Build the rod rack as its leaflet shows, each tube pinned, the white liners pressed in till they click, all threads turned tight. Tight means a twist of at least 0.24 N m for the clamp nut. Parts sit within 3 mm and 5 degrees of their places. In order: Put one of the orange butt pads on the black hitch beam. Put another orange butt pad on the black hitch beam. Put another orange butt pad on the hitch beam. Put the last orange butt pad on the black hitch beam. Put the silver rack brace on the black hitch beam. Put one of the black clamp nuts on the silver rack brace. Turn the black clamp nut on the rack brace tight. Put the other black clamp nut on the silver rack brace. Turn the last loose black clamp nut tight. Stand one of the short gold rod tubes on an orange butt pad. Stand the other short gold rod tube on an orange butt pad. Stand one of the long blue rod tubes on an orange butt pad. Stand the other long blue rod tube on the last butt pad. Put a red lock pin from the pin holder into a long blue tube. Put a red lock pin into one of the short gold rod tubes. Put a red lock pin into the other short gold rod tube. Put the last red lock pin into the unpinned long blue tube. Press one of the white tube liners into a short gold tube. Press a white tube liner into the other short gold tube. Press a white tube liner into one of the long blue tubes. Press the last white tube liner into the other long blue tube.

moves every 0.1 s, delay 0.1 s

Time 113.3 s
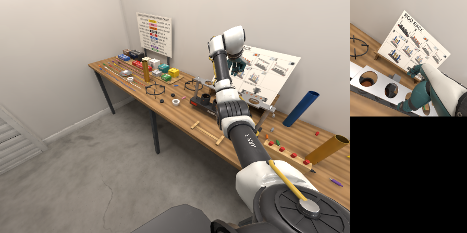C544 R575584418500600498572501569080t515499625i524594625m507595626r490540566l479539559e549577333 E472542

B545525475
B547526474
B549527473
B551527472
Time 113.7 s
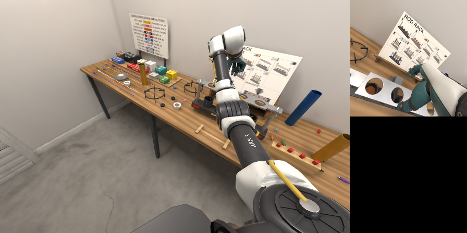C544 R575584418500600498572501569080t515499625i524594625m507595626r490540566l479539559e549577333 E472542

B553528471
B553529470
B554529470
B554529470
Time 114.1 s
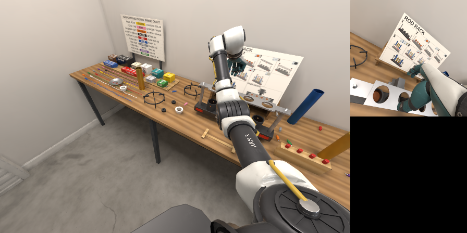C544 R575584418500600498572501569080t515499625i524594625m507595626r490540566l479539559e547577334 E472542

B554529470
B553529471
B552528472
B551527472
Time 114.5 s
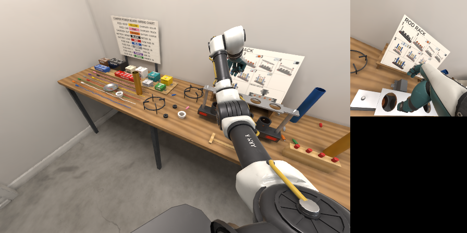C544 R575584418500600498572501569080t515499625i524594625m507595626r490540566l479539559e549577333 E472542

B549527472
B547526474
B545524475
B543523476
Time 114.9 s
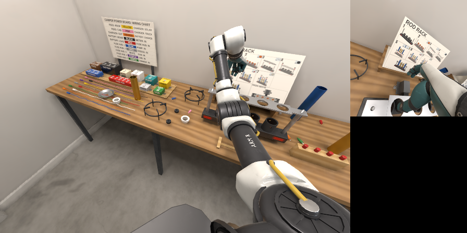C544 R575585418500600498572501569080t515499625i524594625m507595626r490540566l479539559e550577333 E472542

B540522478
B536520480
B533518482
B529516484
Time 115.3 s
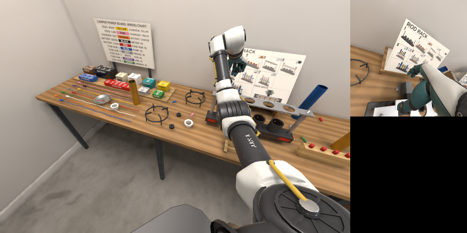C544 R575584418500600498572501569080t515499625i524594625m507595626r490540566l479539559e549577333 E472542

B525514486
B521512488
B516509491
B512507493
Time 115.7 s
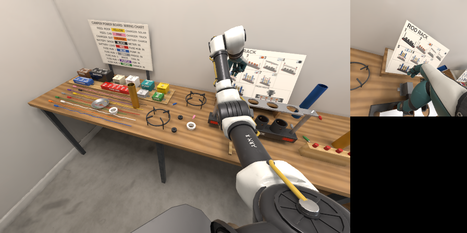C544 R575584418500600498572501569080t515499625i524594625m507595626r490540566l479539559e550577333 E472542

B508504496
hold
hold
hold
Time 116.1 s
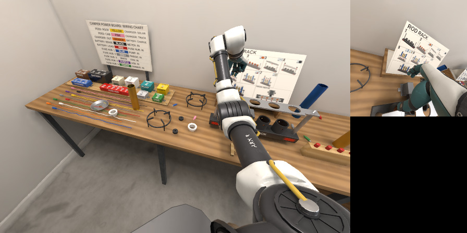C544 R575584418500600498572501569080t515499625i524594625m507595626r490540566l479539559e550577333 E472542

hold
hold
hold
hold
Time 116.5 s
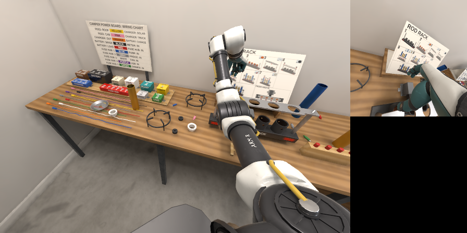C544 R575584418500600498572501569080t515499625i524594625m507595626r490540566l479539559e549577333 E472542

hold
hold
R483511496500493500500t500509500i500490500m500490500
R466523495500486500500t500510500i500488500m500488500
